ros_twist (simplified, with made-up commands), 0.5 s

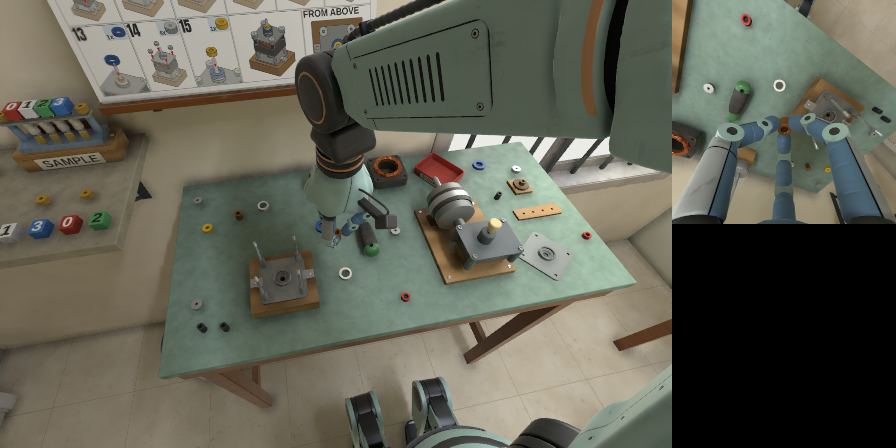R 341 136 148, 0 2 -100, 1 100 2, 13, tips 0 -14 147, 13 7 147, -13 7 147. Base. Camera 54 196 571, 57 -12 -81, -20 -98 0

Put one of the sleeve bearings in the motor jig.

twist: {linear: {x: -0.020, y: 0.183, z: 0.024}, angular: {x: 0.03, y: -0.01, z: 0.00}}
gripper: {position: 0.000}
thumb: {thumb_x: 0.000, thumb_y: 0.000, thumb_z: 0.000}
index: {index_x: 0.000, index_y: 0.000, index_z: 0.000}
middle: {middle_x: 0.000, middle_y: 0.000, middle_z: 0.000}
cmd_vel: {linear: {x: 0.000, y: 0.000}, angular: {z: 0.000}}
